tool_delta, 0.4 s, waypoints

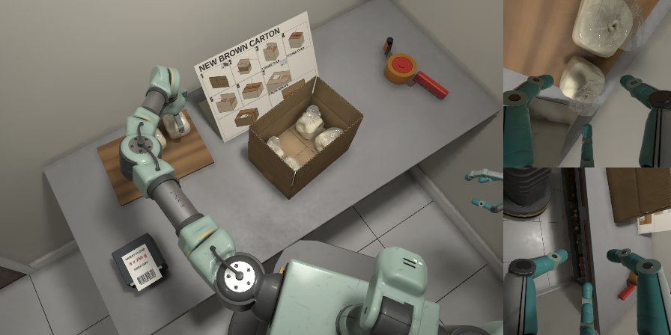R 631 1042 398, -57 77 30, 6 -32 95, 66, tips 0 -41 147, 36 21 147, -35 20 146. L -262 1142 696, -9 98 16, -100 -10 3, 109, tips 0 62 147, 54 -31 147, -54 -31 147. Base. Camera 1252, 0 92 40, 100 0 0

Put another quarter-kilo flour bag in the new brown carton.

R500500500500500500501t500500500i500500500m500500500 L508496546500500499501t500500500i500500500m500499500 B500500500
